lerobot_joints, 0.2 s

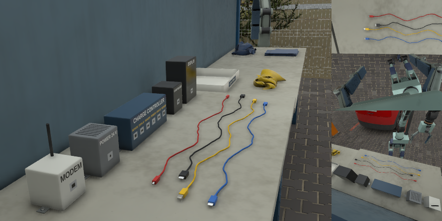R joints -17 16 -5 72 1 92 12, 496 109 1226, 0 0 -100, 0 -100 0, 138. Torso joints 348. Base. Camera 628 1025 1345, 11 -95 -31, -99 -11 -4
{"j1.pos": -16.8, "j2.pos": 15.7, "j3.pos": -4.9, "j4.pos": 72.4, "j5.pos": 1.4, "j6.pos": 91.8, "j7.pos": 12.1, "grip.pos": 100, "t1.pos": 348.1, "forward.pos": 0.0, "left.pos": 0.0, "turn_left.pos": 0.0}

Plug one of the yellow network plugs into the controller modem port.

{"j1.pos": -16.8, "j2.pos": 15.9, "j3.pos": -4.9, "j4.pos": 72.3, "j5.pos": 1.3, "j6.pos": 91.9, "j7.pos": 12.1, "grip.pos": 100, "t1.pos": 348.1, "forward.pos": 29.9, "left.pos": 28.7, "turn_left.pos": -3.4}
